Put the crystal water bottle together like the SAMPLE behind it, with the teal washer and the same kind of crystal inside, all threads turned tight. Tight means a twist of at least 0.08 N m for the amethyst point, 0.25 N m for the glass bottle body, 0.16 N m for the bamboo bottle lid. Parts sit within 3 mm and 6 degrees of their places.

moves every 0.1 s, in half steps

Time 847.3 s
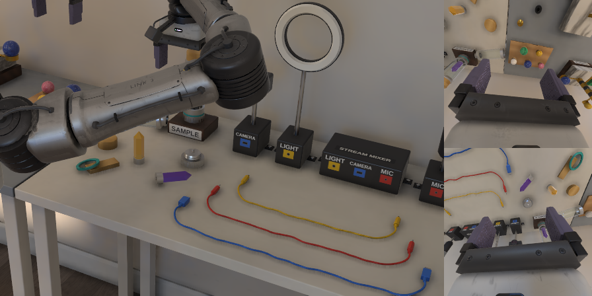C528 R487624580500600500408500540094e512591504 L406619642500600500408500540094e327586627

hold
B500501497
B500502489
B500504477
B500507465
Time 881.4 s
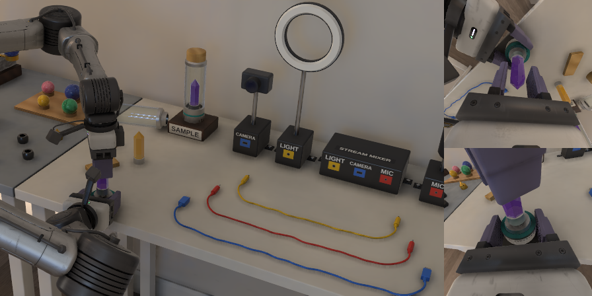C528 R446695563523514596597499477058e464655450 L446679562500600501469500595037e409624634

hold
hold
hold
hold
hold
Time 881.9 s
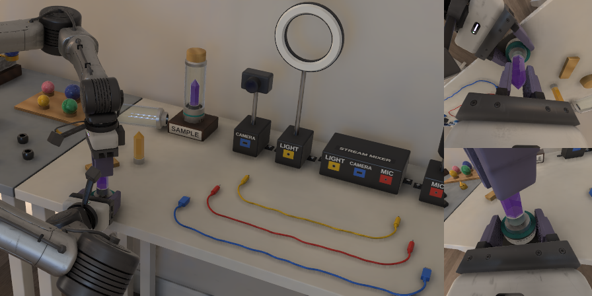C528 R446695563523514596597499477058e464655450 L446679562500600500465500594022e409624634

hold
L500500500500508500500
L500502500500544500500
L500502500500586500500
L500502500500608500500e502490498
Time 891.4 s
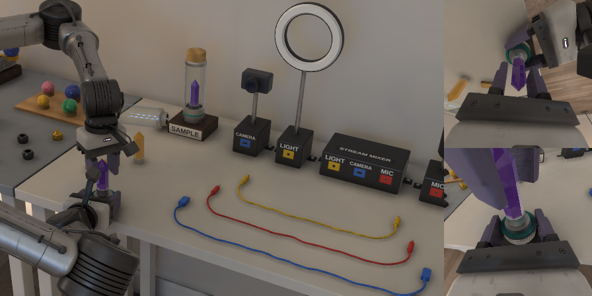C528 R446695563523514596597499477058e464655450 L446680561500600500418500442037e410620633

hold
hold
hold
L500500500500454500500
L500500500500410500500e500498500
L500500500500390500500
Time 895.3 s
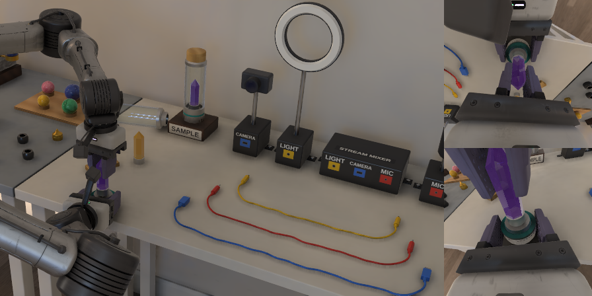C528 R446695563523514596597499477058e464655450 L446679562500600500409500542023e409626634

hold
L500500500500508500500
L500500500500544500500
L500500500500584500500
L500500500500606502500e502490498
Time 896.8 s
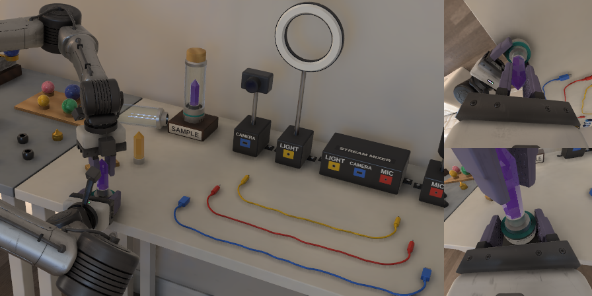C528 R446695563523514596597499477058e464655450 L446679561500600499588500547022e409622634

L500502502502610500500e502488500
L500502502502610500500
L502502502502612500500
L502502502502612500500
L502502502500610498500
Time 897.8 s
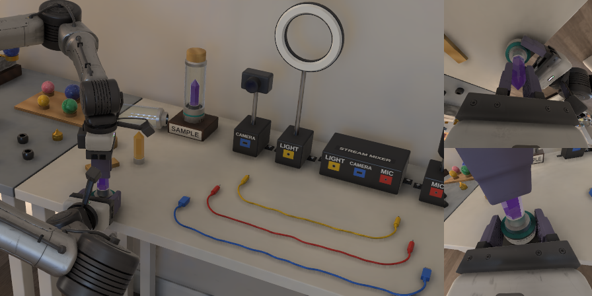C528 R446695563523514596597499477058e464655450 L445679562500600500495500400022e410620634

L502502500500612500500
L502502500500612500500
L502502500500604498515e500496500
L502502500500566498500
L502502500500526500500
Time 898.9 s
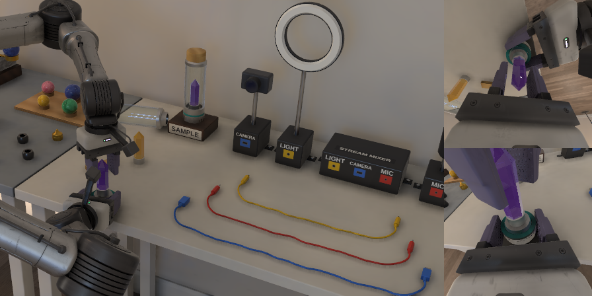C528 R446695563523514596597499477058e464655450 L446680562500600500420500440037e410619633

L500500500500410500500
L500500500500390500500e500500500
L500500498500388498500
L500500498500388498500
L500500500500390500500
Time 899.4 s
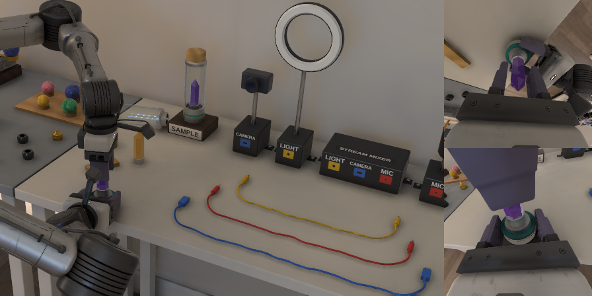C528 R446695563523514596597499477058e464655450 L446680561500600500506500400037e410620634

L500500500500388500500e500502498
L500500500500388500500
L500500500500390500500
L500500500500390500500e500502502
L498500500500388500500
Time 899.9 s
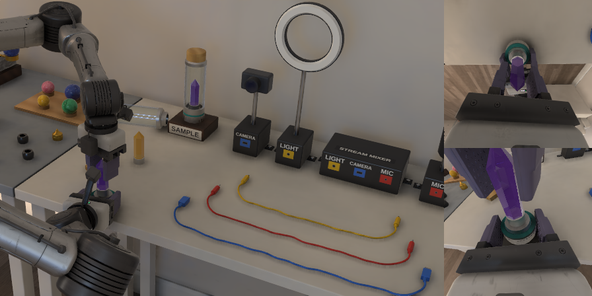C528 R446695563523514596597499477058e464655450 L446680562500600500587500451037e410621634

L498500500500388500500
L500500500500388500500e500502500
L500500500500390500500
L502498500500390500500
L500500500500388500500
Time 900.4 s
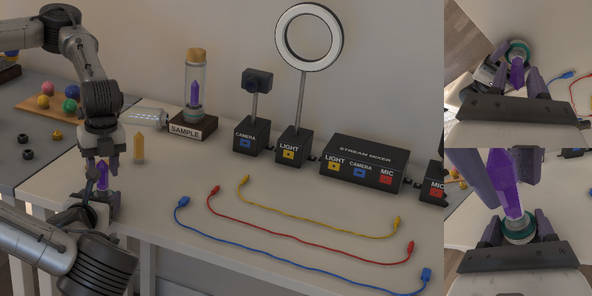C528 R446695563523514596597499477058e464655450 L446680562500600500592500539037e409622634

L500500500500390500500e500502500
L500500500500388500500
L500500500500388500500
L500500500500390500500
L500500500500390500500e500500500
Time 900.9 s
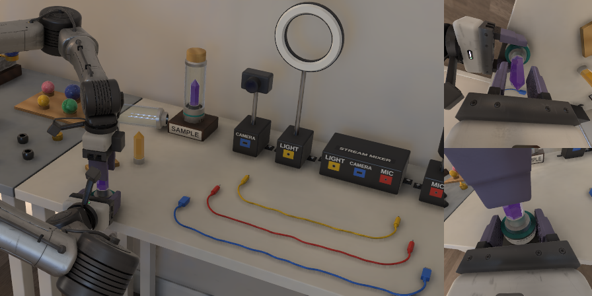C528 R446695563523514596597499477058e464655450 L446680562500600500507500600037e409624634

L500500500500388498500
L500500500500388498500
L500500500500388500500
L500500500500388500500
L500500500500396500500e500502500
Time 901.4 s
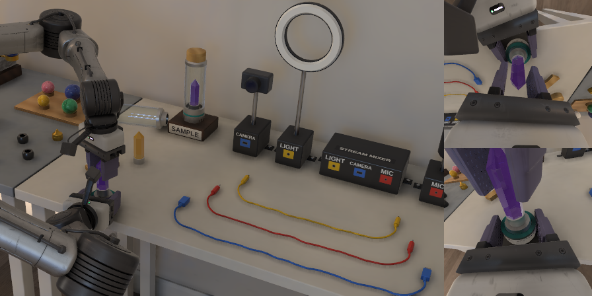C528 R446695563523514596597499477058e464655450 L446680562500600500425500566037e409626634

L500500500500434500500
L500500500500474500500
hold
L500500500500500500463
hold
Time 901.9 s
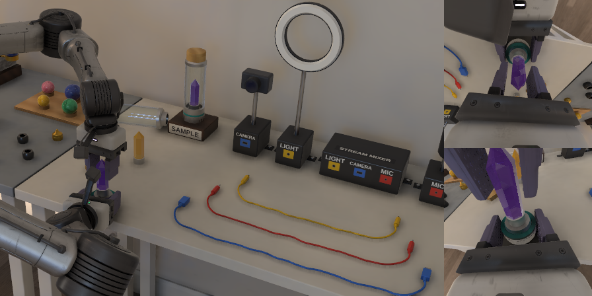C528 R446695563523514596597499477058e464655450 L446680562500600500409500541037e409626634

hold
hold
hold
hold
L500500500500508500500
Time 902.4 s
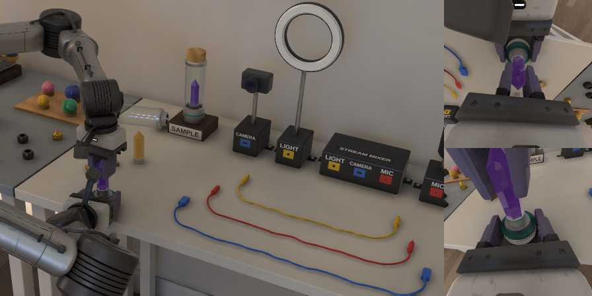C528 R446695563523514596597499477058e464655450 L446680562500600500409500541022e409626634

L500500500500546500500
L500500500500586500500
L500500500500608500500
L500500500500612500500e502488498
L500500500500614500500
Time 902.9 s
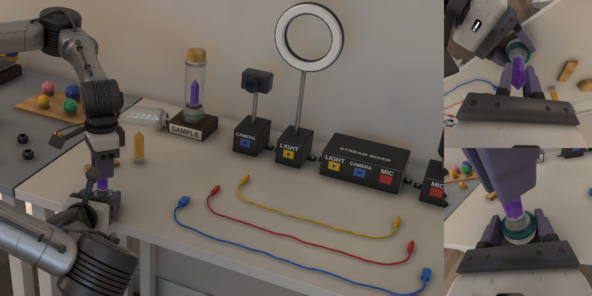C528 R446695563523514596597499477058e464655450 L446680562500600500468500595022e409625634

L498500500500612500500
L498500500500612500500
L500500500502612502500
L500500502502612502500e502492498
L500500502502612500500
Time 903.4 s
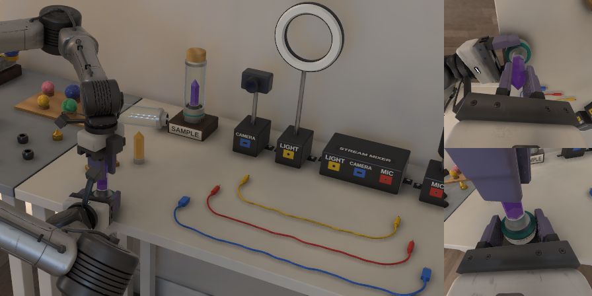C528 R446695563523514596597500477058e464655450 L446680561500600500564500577022e409624634

L500502502500612500500
L500502502502612500500e502492498
L500502502502612500500
L500502502502612500500
L500502502502612500500e502492498
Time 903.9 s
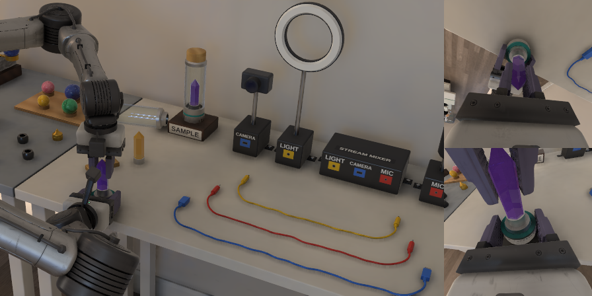C528 R446695563523514596597500477058e464655450 L446680561500600500599500486022e409622634

L502502502502614500500
L502502502502614500500
L502502502502612500500
L502502502500612498500e498492500
L502502502500612498500
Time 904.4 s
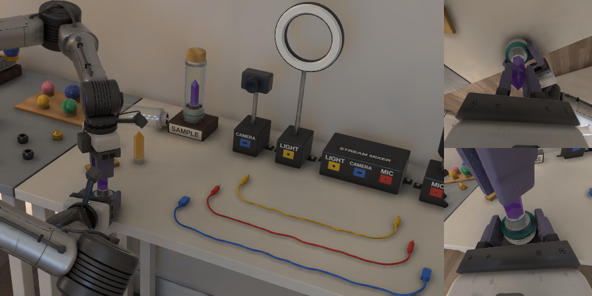C528 R446695563523514596597499476058e464655450 L445680562500600499540500409022e410621634

L502502502502612500500
L502502500502606500500
L500502500500572500500
hold
hold
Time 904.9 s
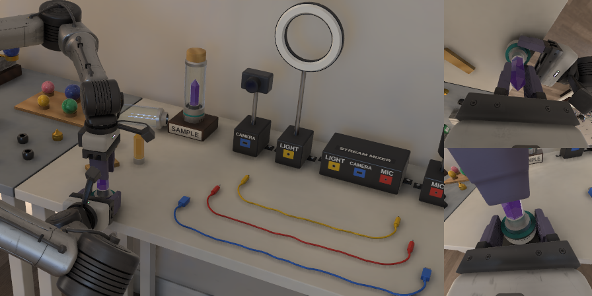C528 R446695563524514596597500476059e464655450 L446680562500600500482500402025e409621634

L500502500
L500502500502502500512
hold
hold
L500502500500502500500
hold
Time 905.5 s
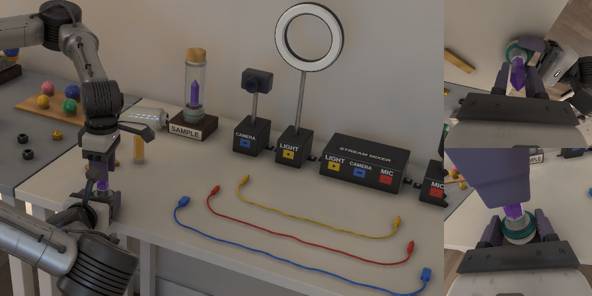C528 R446695563523514596597500477058e464655450 L446680562500600500481500402036e410621634

hold
L500494500500500500537
L500474500
L500450504500496500500e494462506
L502428520500482500500
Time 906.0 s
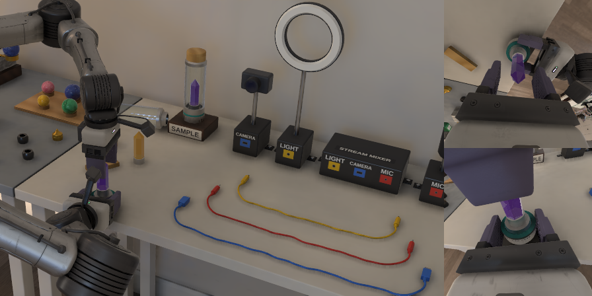C528 R446695563523514596597500477058e464655450 L446675562500600500482500402064e409617634

L505420542500464500500
L509436568500438500500
L512462590500418500500
L514488602500408500500e445492551
L514502606500404500500e445496547
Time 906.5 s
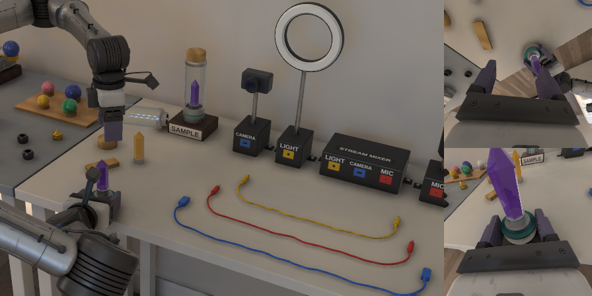C528 R446695563523514596597500477058e464655450 L448662580500600500539500408074e398610645

L516508606500404500500e447502543
R500500500500500500510 L516510606500404500500e449506539
R500500500500500500509 L514510606500404500500e455508533
L514510606500404500500e457504529
L514510606500404500500
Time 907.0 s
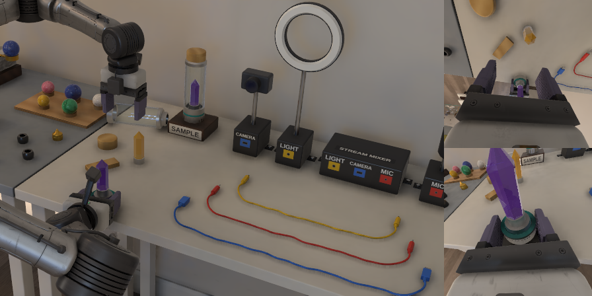C528 R446695563523514596597500477058e464655450 L452664608500600499596500472074e385611655

L514508604500404500500
L514508606500404500500
L516508606500404500500e478506512
L516510606500404500500e484502508
L516510606502404500500e486502506
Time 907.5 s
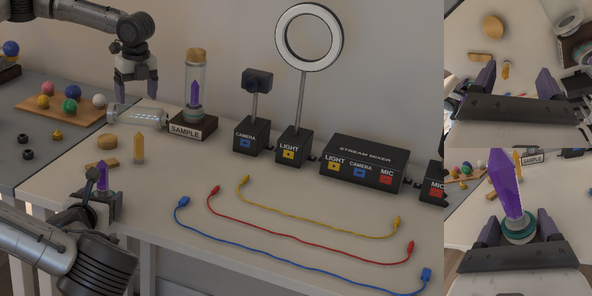C528 R446695563523514596597500477067e464655450 L456666636500600499583500556074e377613659

L514512604502406500500e492508504
L514518602500406500500e496512502
L512538590500416498500e504518500
L512554574502434498500
L507560542502462500500
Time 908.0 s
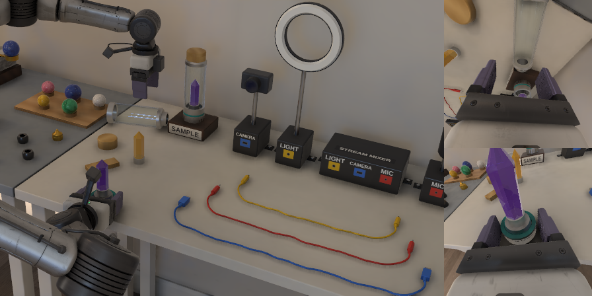C528 R446695563523514596597500477067e464655450 L459674661501600500520500598074e377617659

L502552516500484500500
L500530502500496500500
L502510500
hold
hold
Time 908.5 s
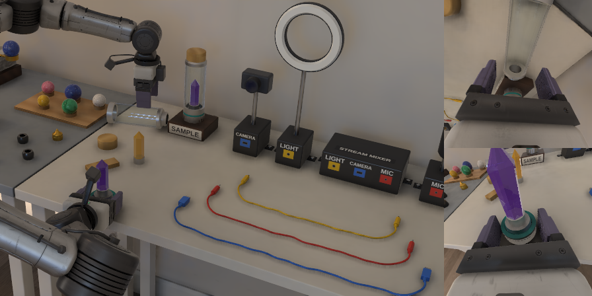C528 R446695563523514596597500477067e464655450 L459681663501600500512500599074e379620659

L500520498
L500540498
L500554500500502500500
L502552500
L502544500
